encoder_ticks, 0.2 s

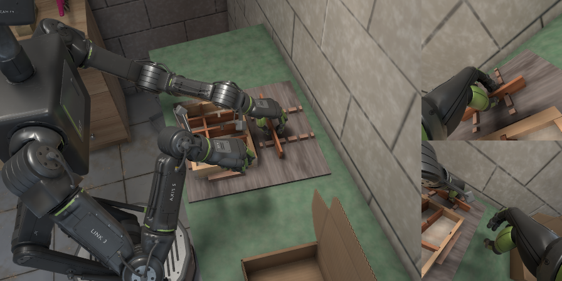R joints 34 33 -30 129 24 -97 47, 468 -158 174, 15 10 -98, 99 0 15, 26, tips 15 26 124, 24 67 125, 6 68 125, -10 41 65, -21 39 59. L joints 45 6 -48 77 2 -69 48, 624 19 57, 20 -2 -98, -98 0 -20, 15, tips 15 -31 124, 24 -61 126, 6 -62 125, -10 -41 66, -21 -39 60. Torso joints 450. Base. Camera 389 -744 1021, 3 62 -78, 98 -17 -10
2433,2426,1702,3520,2326,944,2584,26,15,26,124,24,67,125,6,68,125,-10,41,65,-21,39,59,2555,2115,1504,2925,2069,1259,2593,15,15,-31,124,24,-61,126,6,-62,125,-10,-41,66,-21,-39,60,450,0,0,2048

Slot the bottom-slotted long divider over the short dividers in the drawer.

2432,2426,1702,3521,2326,944,2585,26,15,26,124,24,68,125,6,68,125,-10,41,65,-21,39,59,2572,2102,1513,2890,2109,1245,2567,6,15,-35,124,24,-54,125,6,-56,126,-10,-41,66,-21,-39,59,450,0,0,2048
